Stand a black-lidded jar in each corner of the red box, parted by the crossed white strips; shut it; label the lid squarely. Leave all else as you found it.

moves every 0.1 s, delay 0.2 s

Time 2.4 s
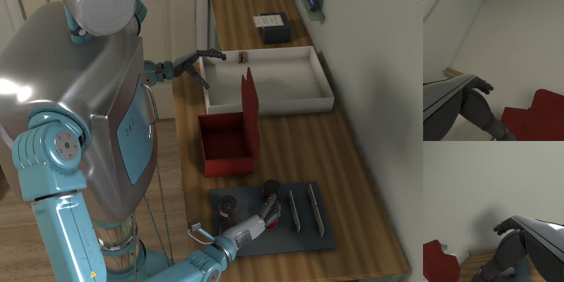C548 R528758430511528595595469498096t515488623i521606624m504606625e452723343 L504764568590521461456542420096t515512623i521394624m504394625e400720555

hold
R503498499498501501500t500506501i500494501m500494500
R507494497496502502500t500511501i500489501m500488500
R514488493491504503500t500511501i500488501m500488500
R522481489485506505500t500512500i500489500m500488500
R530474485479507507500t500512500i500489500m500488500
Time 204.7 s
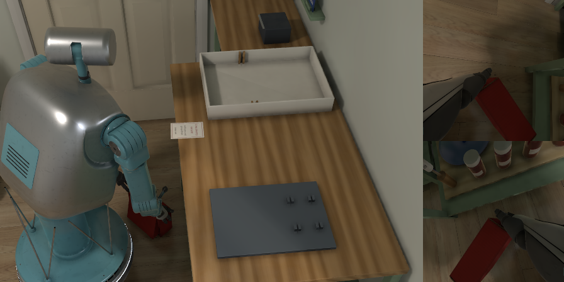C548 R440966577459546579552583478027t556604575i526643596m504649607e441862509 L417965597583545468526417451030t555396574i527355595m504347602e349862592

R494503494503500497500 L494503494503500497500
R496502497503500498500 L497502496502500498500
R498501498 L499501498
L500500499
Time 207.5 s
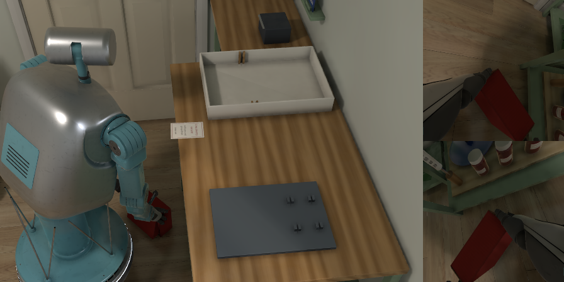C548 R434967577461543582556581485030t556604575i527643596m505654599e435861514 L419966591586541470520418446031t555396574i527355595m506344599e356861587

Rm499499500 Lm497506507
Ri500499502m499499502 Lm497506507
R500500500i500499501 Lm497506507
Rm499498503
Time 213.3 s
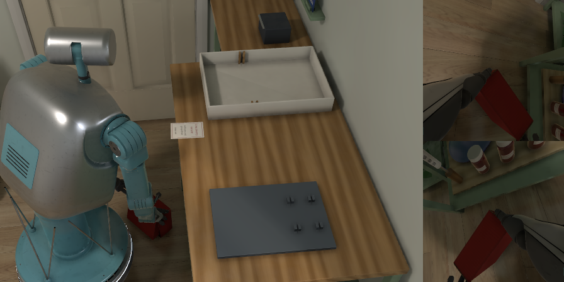C548 R435966576457538582553584488031t556604575i527644596m505656598e441862513 L418966591586538465516415449031t555396574i527355595m506345600e354861591

Ri499499499 Li499501501m496504501
Ri498495502m497496505 Lm496506505
Ri499500497 Lm496505506
Rm497495506 Lm497506507
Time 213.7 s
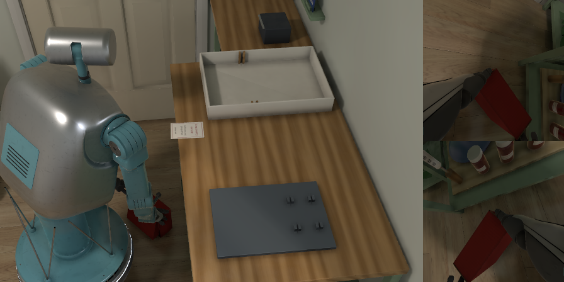C548 R434966576457539581553584488031t556604575i527644596m505656598e440862512 L419965590586536464515415450033t555396574i527353593m505343595e354861592

Ri499500498 Li500503504m497506508
Ri499500500 Li500504504m497507509
Rm497494508 Lm497507509
Ri500499502m497493509 L504498496i500505505m497507509
Rm497491510 Lm497508509
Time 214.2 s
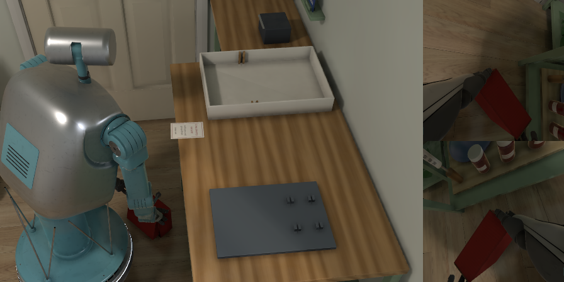C548 R434966577456538581553584489032t556604575i526645593m505657597e440862513 L419965591586536464515415450032t555396574i527354594m504343596e354861592

Ri500499503m497491511 Lm497508510
Ri500499503m497490511 Li500505505
Rm497490512 Li500505505m497508510
Ri500500501m497490511 Li500505505m498509510
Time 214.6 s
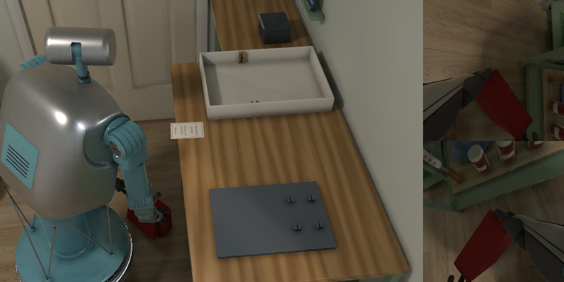C548 R434966577456539581553584488032t556604575i526645595m505656599e440862513 L418966591586537464516415450031t555396574i527356596m504344598e355861592

Ri500498502 Lm498508509
Rm497489511 Li500504505m498509510
Ri500499501
Rm497489510 L506495494i500504505
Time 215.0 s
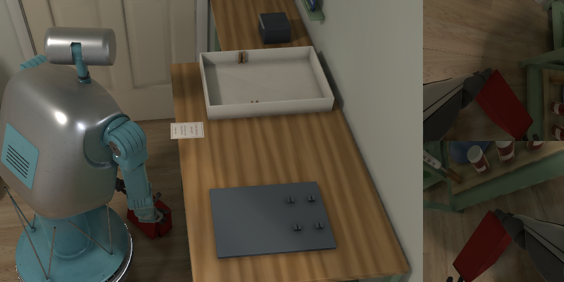C548 R435966576457539581553584488030t556604575i526643597m505654602e441862512 L418966591586537465516415449030t555396574i527357596m504345600e355861592

Rm496490510 Lm497509510
R493494507m496491508 L506494494m497510510
R493492507m496492507 L506493494i499503504
R492491507m497492507 L506491494m497510511
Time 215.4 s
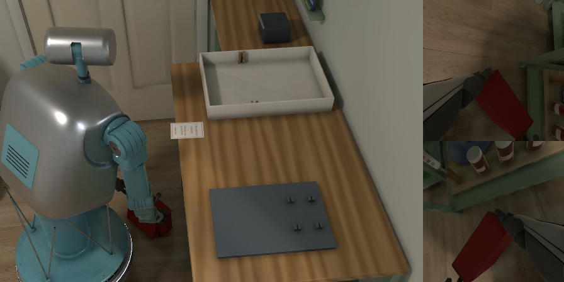C548 R435967576457540581553584487029t556604575i526643597m505653603e441862512 L418966591586538465516415449030t555396574i527357597m504345600e353862591

R493490507m499492506 L507490494m498511512
R494490507m500493505 L507490494i500503504m498512513
R495490507m500493505 L507490495i500504504m499513513
R494491505m501492507 L506490496i500505505
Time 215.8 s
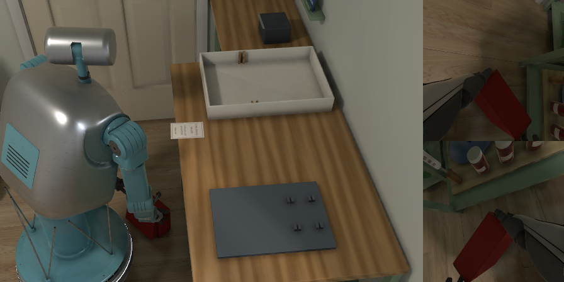C548 R435965576456539581553584488031t556604575i526644596m502656599e441862507 L418964591586537465516415450030t555396574i526356597m503345600e349862591

R494491505m501490510 L506491495i500505505m500512512
R495492506i500498503m501489511 L506491495i501502502m501511511
R495492506m501489512 L507492495m501511511
Ri499497504m501488513 L506493495i501501501m501511511
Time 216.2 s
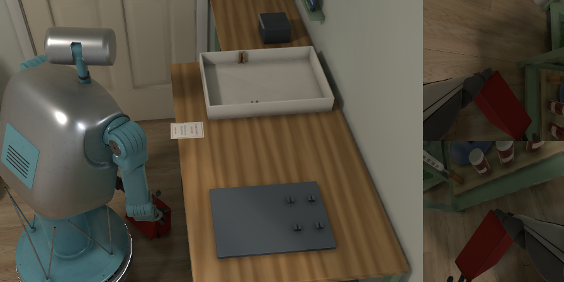C548 R435962576456539581552584488032t556604575i527645594m503656596e441861504 L418962591586537464516415450028t555396574i526358599m502346602e345862591

R495494505m501488513 L506494495i500501501
Rm502488514 Li500501500m501512511
Rm502487514 L507495496
Li499500500
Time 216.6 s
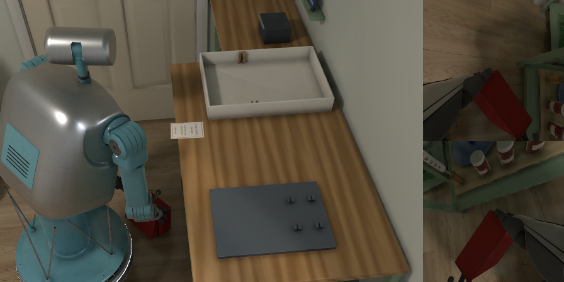C548 R435961576456539581552584488032t556604575i528645595m504656598e441861502 L418961591586537464516415450029t555396574i527358598m504346601e343861591

Ri498497503m501486514
Rm501486515 Lm501513513
Ri498497503m501485515 Li499501502
Ri498497503m501487513
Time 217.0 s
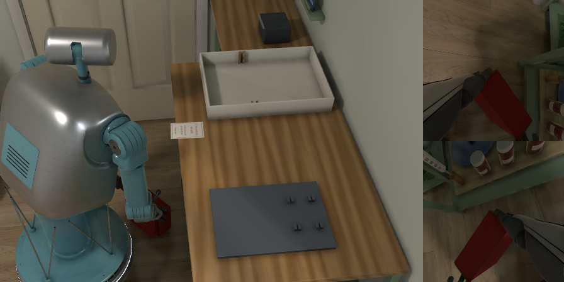C548 R435961576456539581552584488031t556604575i527643597m504655600e441861502 L418961591586537464516415450030t555396574i527357597m504345600e343861591

Rm500487513 Lm500515514
Rm500487513 Li499500500m500515515
Li499501501
Rm501486514 Lm500515515
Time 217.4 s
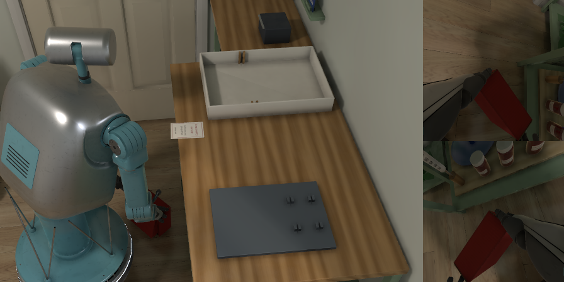C548 R435961576456539581552584488030t556604575i527643597m504654601e441861502 L418961591586537464516415450030t555396574i527356597m504345600e343861591

Li500501500
Li500501501m500516515
Rm500486514 Li500502501m501516516 B500500499
Lm500517516 B499500497
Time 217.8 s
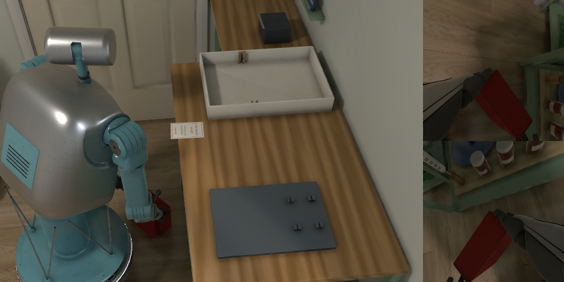C548 R435961576456539581552584488030t556604575i527642598m505654601e441861502 L418961591586537464516415450030t555396574i527356596m504345600e343861591

Li499501502 B499499495
Rm500487513 Li499502503 B499499493
Li499502502 B498499490
L507495495498501496500i500501501m500517515 B497499488
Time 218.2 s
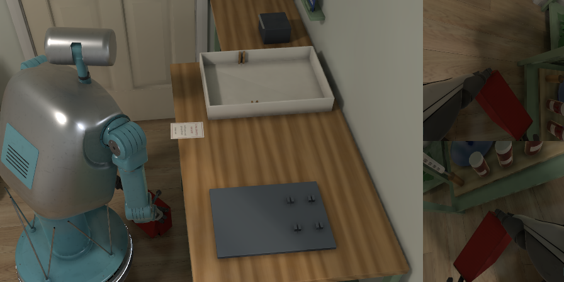C548 R435961575457539582552584487030t556604575i527642598m505654601e441861500 L419961590585537464516415450029t555396574i527357597m505346601e344861591

B497498487
B497498486
Li500500499 B497498484
Rm500486513 B497499483
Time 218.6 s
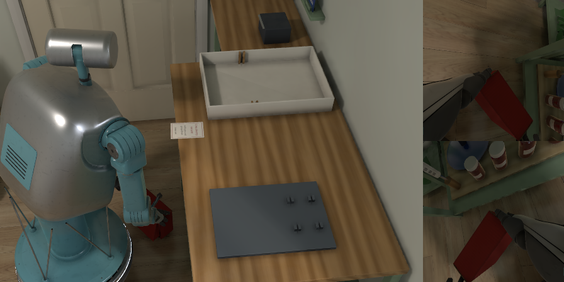C548 R437961571460539583552584485030t556604575i527642597m505654601e440861496 L421961587584537460513415449029t555396574i527358598m505347602e346861590

L508496494i500499499 B497499483
R494496508 B497498483
Ri499499502m499485513 B497498484
B497498484
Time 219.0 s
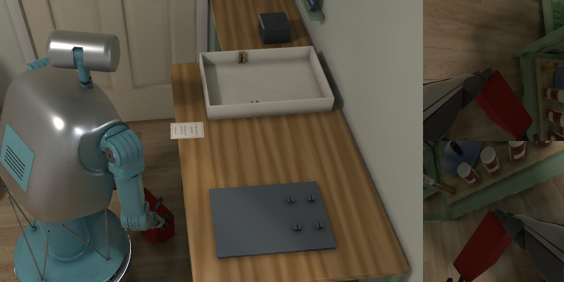C548 R440961565465539585551584483030t556604575i527642598m505654601e438861490 L424961582582537456511415449029t555396574i527357597m505346602e350861589

Rm499484514 B497498485
Ri499499501 L507495494m499517515 B497498486
Ri499500501m500484515 B498499488
Rm500483515 B498499489
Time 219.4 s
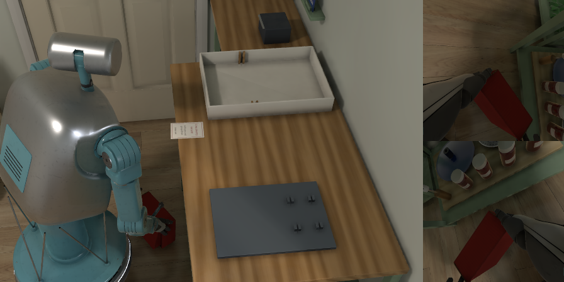C548 R442961560469539587550584480030t556604575i527643598m504653601e437861486 L427961578580537452509415448029t555396574i527357597m505346601e353861588

Ri499498502 B498499491
R495496508504499502500i499496505 Lm499517516 B499499494
Ri500500499m500483515 B499500496
Ri500501498m500483515
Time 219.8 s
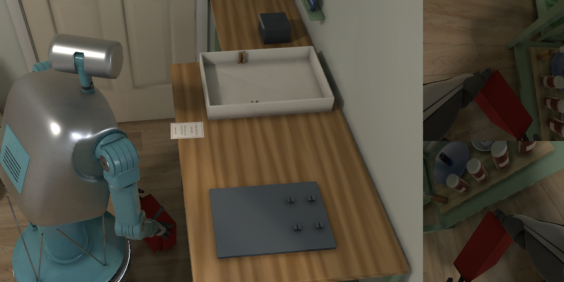C548 R443961557472539587550584479029t556604575i526642599m504653602e436861483 L428961575578537450507415448029t555396574i527357597m504346601e355861588

Ri500501498 B500500499
Ri500501498 Lm500518517 B500499497
B499499494
Rm499483516 B498499492
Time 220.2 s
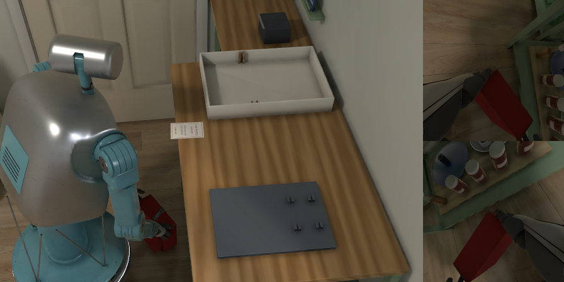C548 R443961556472539588550584478029t556604575i526643597m505653602e436861482 L429961574578537449507415448030t555396574i527356597m504346601e355861588

B498499490
Rm498484516 Lm499518516 B498499488
B497499487
Rm498484515 B497498485
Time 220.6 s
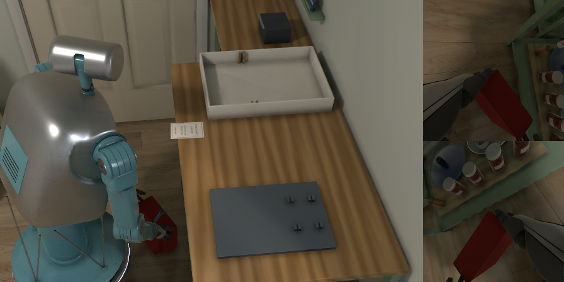C548 R444961553474539588549584477030t556604575i526643596m505654602e434861479 L430961572576537447505415448030t555396574i527356597m504346601e357861587

Rm498485515 Lm500518516 B497498484
B497498483
B497498483
Ri501499502m499484515 B497498483
